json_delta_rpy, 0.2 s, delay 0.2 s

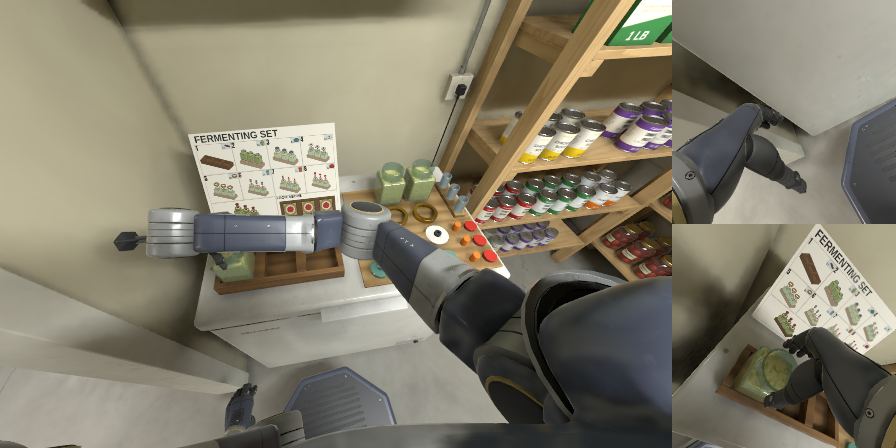R 475 166 995, 0 0 -100, 100 -9 0, 84, tips 15 -2 125, 21 99 126, 4 95 126, -13 96 122, -27 98 106. L 171 237 520, 0 0 -100, -100 1 0, 96, tips 15 12 123, 21 -106 124, 4 -106 125, -13 -107 122, -28 -104 102. Base. Head -14 52. Camera 106 -18 1483, 60 -15 -79, -25 -97 0

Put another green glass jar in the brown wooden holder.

{"right": {"position": {"x": 0.0, "y": -43.6, "z": 6.4}, "grip": 1.00, "thumb": {"thumb_x": 0.0, "thumb_y": -0.9, "thumb_z": -0.5}, "index": {"index_x": 0.0, "index_y": 1.1, "index_z": -0.8}}}
